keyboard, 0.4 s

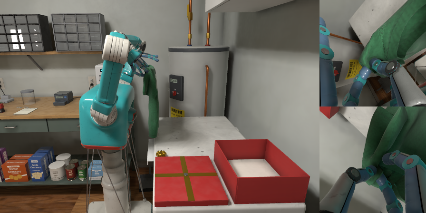R -71 142 1109, 69 72 1, -1 0 100, 0, tips 0 -2 122, 28 0 123, 0 12 123, -76 0 122. L -77 142 1301, 70 72 0, 1 0 -100, 1, tips 0 3 123, 83 0 119, 0 -12 123, -57 0 130. Base. Camera 529, 0 29 96, 100 2 0

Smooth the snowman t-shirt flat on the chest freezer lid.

R> d3 f5 j1 x1 L> d4 f6 s1 j1 x1
